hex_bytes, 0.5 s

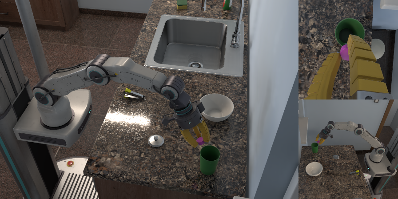R 162 982 809, 42 89 -19, 5 -23 -97, 28. Camera 1132, -2 69 72, 100 2 0

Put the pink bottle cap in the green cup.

90B8B18F07CE8537EEC5A
